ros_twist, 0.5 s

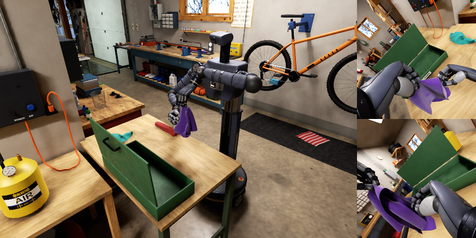R 527 13 259, 21 97 -9, 98 -21 0, 1, tips 15 39 124, 21 54 126, 4 55 125, -13 49 122, -28 50 109. L 522 59 383, 5 -2 -100, -96 26 -6, 0, tips 16 -47 121, 22 -59 125, 4 -56 124, -13 -53 122, -28 -55 109. Base. Camera 1371 953 926, -59 -66 -46, -74 68 -2

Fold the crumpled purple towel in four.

right_twist: {linear: {x: 0.012, y: 0.004, z: -0.067}, angular: {x: 0.00, y: 0.00, z: 0.00}}
right_gripper: {position: 0.000}
right_thumb: {thumb_x: 0.000, thumb_y: 0.000, thumb_z: 0.000}
right_index: {index_x: 0.000, index_y: 0.000, index_z: 0.000}
right_middle: {middle_x: 0.000, middle_y: 0.000, middle_z: 0.000}
right_ring: {ring_x: 0.000, ring_y: 0.000, ring_z: 0.000}
right_little: {little_x: 0.000, little_y: 0.000, little_z: 0.000}
left_twist: {linear: {x: 0.000, y: 0.000, z: 0.000}, angular: {x: 0.00, y: 0.00, z: 0.00}}
left_gripper: {position: 0.000}
left_thumb: {thumb_x: 0.000, thumb_y: 0.000, thumb_z: 0.000}
left_index: {index_x: 0.000, index_y: 0.000, index_z: 0.000}
left_middle: {middle_x: 0.000, middle_y: 0.000, middle_z: 0.000}
left_ring: {ring_x: 0.000, ring_y: 0.000, ring_z: 0.000}
left_little: {little_x: 0.000, little_y: 0.000, little_z: 0.000}
cmd_vel: {linear: {x: 0.000, y: 0.000}, angular: {z: 0.000}}
